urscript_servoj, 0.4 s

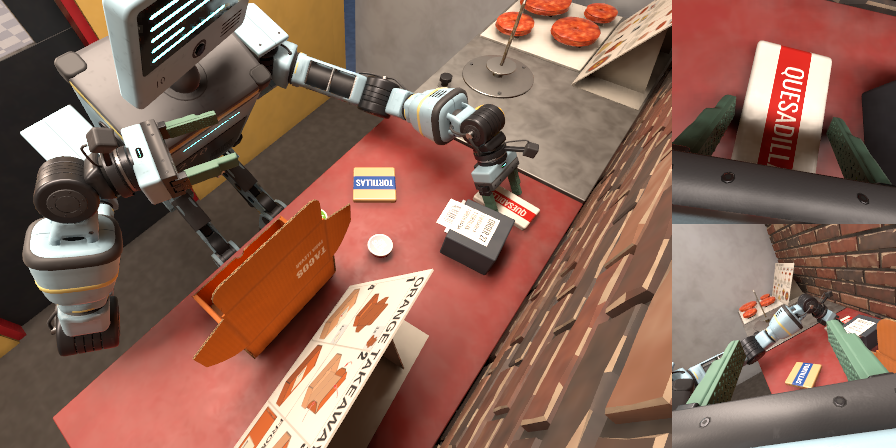R joints 104 36 -15 126 -88 66 20, 444 -101 1168, 35 94 -7, 93 -35 -13, 80. L joints 105 29 -37 54 -135 73 5, 796 366 816, 59 -4 -81, -6 -100 1, 90. Torso joints 253. Base. Camera 853 -271 1543, -39 38 -84, 75 66 -5
servoj([1.8131, 0.6276, -0.2546, 2.1988, -1.5315, 1.1521, 0.3540]) # right
rq_move(70) # right
servoj([1.8325, 0.5077, -0.6487, 0.9455, -2.3477, 1.2791, 0.0903]) # left
rq_move(47) # left
set_torso([0.253])
set_base([0.000, 0.000, 0.0000])

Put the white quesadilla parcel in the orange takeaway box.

rq_move(106) # left
set_base([0.000, 0.000, 0.0001])
